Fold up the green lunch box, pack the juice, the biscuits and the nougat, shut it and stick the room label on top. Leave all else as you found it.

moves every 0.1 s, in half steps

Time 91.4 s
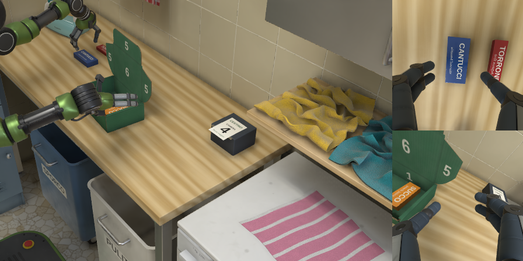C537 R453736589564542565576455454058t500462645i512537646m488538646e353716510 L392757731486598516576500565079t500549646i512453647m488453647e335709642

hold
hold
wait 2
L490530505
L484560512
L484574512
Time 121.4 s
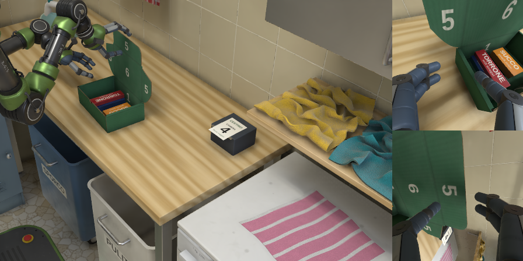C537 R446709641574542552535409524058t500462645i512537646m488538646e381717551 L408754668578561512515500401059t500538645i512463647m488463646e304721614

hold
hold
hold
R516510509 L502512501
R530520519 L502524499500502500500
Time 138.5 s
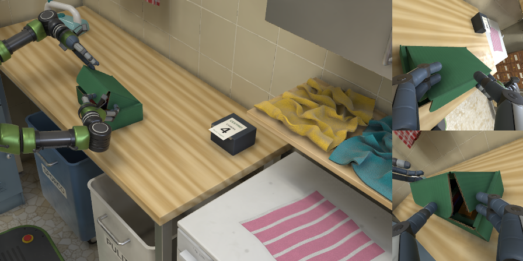C537 R431752609519527594586543471066t500456645i512539647m488539647e359720522 L416734647573562469517441421056t500537645i512465646m488463647e310721620

R498514501487510475500t500505500i500498500m500499500 L490512491
R497514503483510474500t500509500i500497500m500499500 L492512493
R499514504483512474500t500508500i500498500 L492510493
R499514504482510476500t500509499i500496499m500499500 L492510493
R498512501486506477500t500508499i500495499m500499500 L492510493m500501499
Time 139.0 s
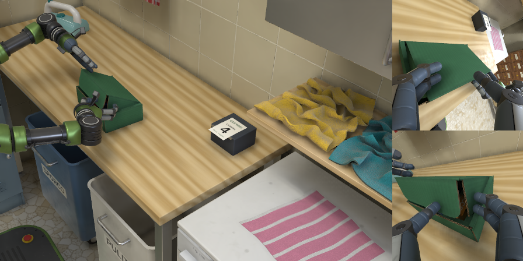C537 R431754610532533589590520461055t500462645i512535646m488533646e353719519 L415736646573561469516441421055t500537645i512465646m488464647e309721619

R498512501487502479500i500495499m500499500 L494512494
R498512499489498480500 L494512494
R498512499487498479500t500506500i500495500m500498500 L492514493
R496512499488494478500 L490518493
R494512498488494478500 L490522491m500500501
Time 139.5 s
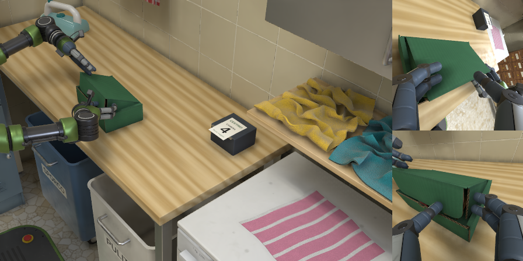C537 R430756610536534587593499462049t500466645i512534646m488530646e351719517 L413739645573561469516441421055t500537645i512465646m488466646e307721618

R496510499490494484500t500505500i500493500m500500501 L492518493m500499501
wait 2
Ri500492499 L497506495m500498501
Lm500497501
R499504498t500502499i500494499
R500498492t500501500i500498500
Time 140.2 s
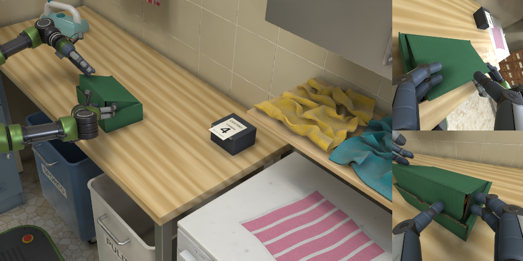C537 R430757609536534587593493464048t500467645i512536647m488530646e351719517 L413741645573562470516442420054t500537645i512465646m488466646e306721617

R501490484t500499500i500501500m500501500 L497506495m500496501
R503482478t500498500i500502500m500503500 L495516494
R505476470t500496500i500504500m500504500 L491526495
R512470447i500501500m500506500 L489534495
R523466425i500499500 L489534495m500495500
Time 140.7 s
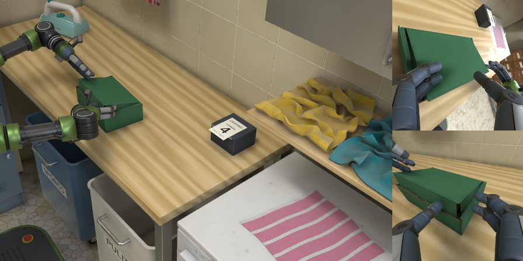C537 R431753603536535587593494464054t500464645i512538647m488533646e348718518 L412745644572562469517441421055t500537645i512465646m488466647e305721616

R544468417 L492524498
R558474426
R546484451
R524492476
R506498494 L498500499m500495501
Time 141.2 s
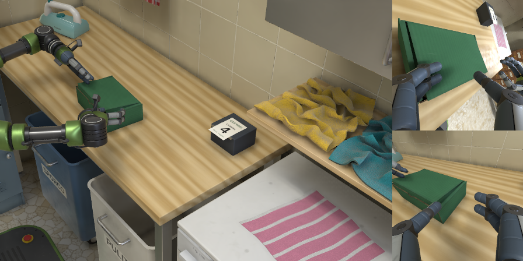C537 R440748590536535587593494464056t500463645i512537647m488536646e352719523 L411748644572562469517441421055t500537645i512465646m488465646e305721615

hold
Lm500495501
L498500499m500495500
Lm500495500
R510500488496500493500t500501500i500499500m500499500 L498506499
R530500469490502478500 L496516499
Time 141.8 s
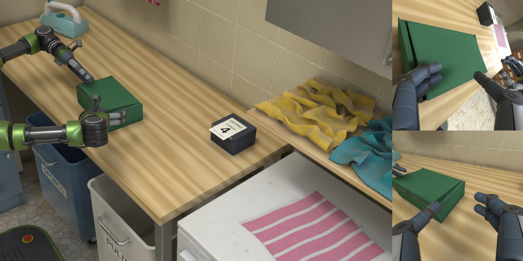C537 R442748589537535586593491464056t500463645i512536647m488536646e352719524 L411748643572562469517441421055t500537645i512465646m488464647e305721615

R549502456485502468500t500502500i500498500 L495524496m500495500
R557502457482502463500t500505500i500496500m500496500 L497524497
R562504460482504461500t500501500i500498500m500499500 L497518497
R563504465482504461500t500505499i500496499m500496499
R564506467481504461500t500501500i500498500m500499500 L498496501
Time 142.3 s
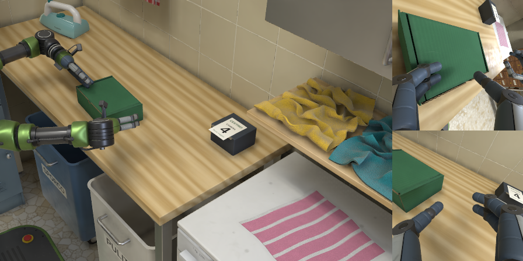C537 R456749579549534580585460466048t500467645i512533646m488533646e357720525 L411752643573562469517441421055t500537645i512465646m488464646e305721615

R566508470481502461500t500505500i500496500m500497500 L497480503m500496501
R569508473481502461500t500501500i500499500m500499500 L498466508
R570508475480504463500t500499500m500499500 L497456510m500500501
R572508476480504463500t500499500i500499500m500499500 L500464515506502500500t500501500i500499500m500502499
R573512478481504461500 L504478522518508497500m500503499
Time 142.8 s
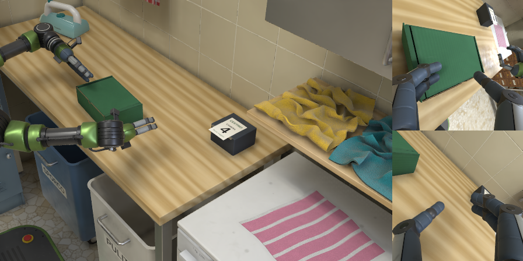C537 R472751573560530574568432473045t500468645i512531646m488531646e364721526 L410745646572562470516443420057t500537645i512465646m488462647e305721616

R575512481481504461500t500501500 L508490530530512497500t500502500i500498500m500502499
R578514484482504461500t500504500i500497500m500497500 L509498534535514496500t500501500
R579514486482504463500t500500501i500499500m500500501 L510498535536516498500t500502500i500498500m500499500
R583514490480504463500t500504500i500496500m500497500 L509498532536516498500t500501500
R582516491481504461500t500500501i500499500m500499500 L509496532539516497500t500502500i500498500m500498500
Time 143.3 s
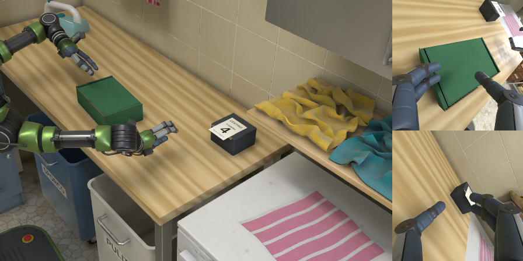C537 R491755570569520569543411483040t500471645i512528646m488529647e373721526 L413745653571567479505466406059t500539645i512463646m488462646e311721621

R585516496481502461500t500504499i500497499m500497499 L508496530539514497500t500501500
R586518499481502461500t500501500i500499500m500497500 L510496530537514496500t500502500i500498500
R589518504482504463500t500503499i500498500m500498500 L510496530536514498500t500501500
R592520507482504463500t500501501m500498501 L510496530536514498500t500502500i500498500m500498500
R594520514482504463500t500502500m500499500 L510494528539516497500
